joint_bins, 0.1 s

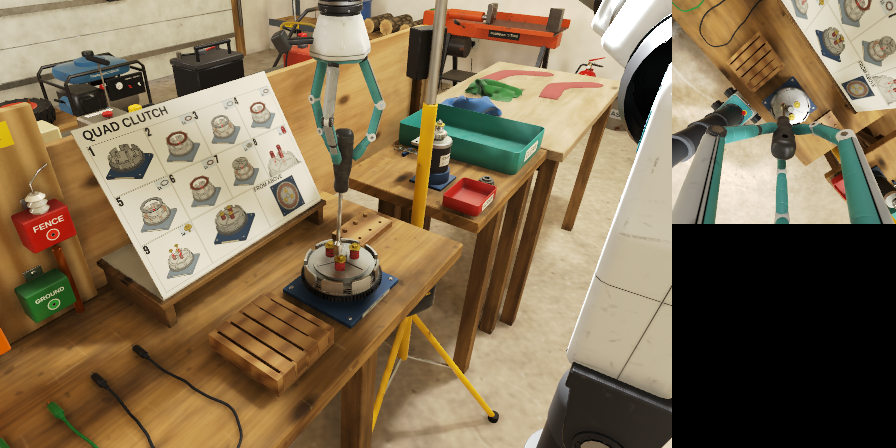R joints 110 49 -100 109 -76 91 -50, 442 -153 279, 0 0 -100, 32 -95 0, 26, tips 0 -18 197, 12 13 198, -21 8 199. Torso joints 434. Base. Camera 59 414 591, 48 -69 -54, -82 -57 0

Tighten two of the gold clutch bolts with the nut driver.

127 126 129 127 128 130 117 42 128 128 128 128 128 128 128 128 128 128 128 128 128
